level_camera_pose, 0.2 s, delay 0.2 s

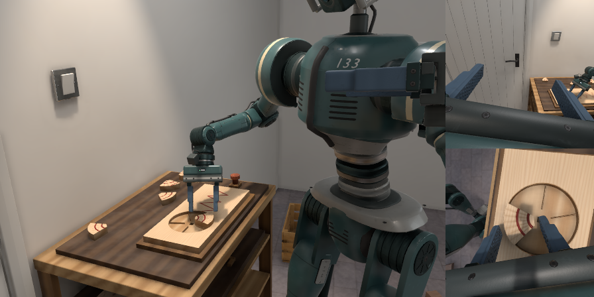R -74 504 1013, -2 90 -44, -100 0 5, 60. L 139 71 437, -89 7 45, 45 21 87, 110. Base. Camera 591, -1 31 95, 100 3 0
R482626503498590456400500505060 L535518359411507545545521587110 B500500500

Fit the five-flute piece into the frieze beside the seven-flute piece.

R472624522519590460409500458071
